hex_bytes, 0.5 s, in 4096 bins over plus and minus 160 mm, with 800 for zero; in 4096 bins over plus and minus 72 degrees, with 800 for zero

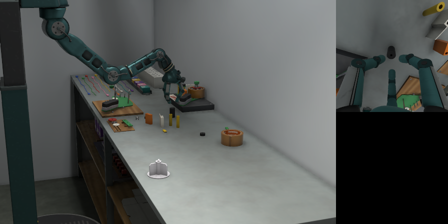R 16 633 2478, -1 100 0, -99 -1 -14, 38, tips 0 -27 153, 24 14 152, -24 14 152. Base. Camera 1526, 0 27 96, 100 0 0

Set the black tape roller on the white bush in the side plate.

8297CD8CE800800800BE7800800800800800800800800800800800800
